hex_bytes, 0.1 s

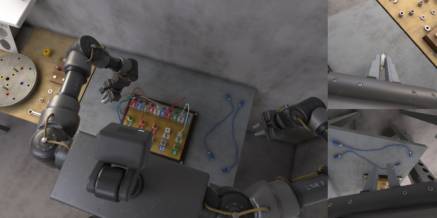R 368 1040 225, -30 95 -3, 12 0 -99, 21. L -364 1179 428, -60 76 -24, -38 -1 92, 13. Base. Camera 1238, -4 95 30, 100 4 0

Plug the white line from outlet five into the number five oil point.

800800800800800800CEF82882571A803737808FFF800800800
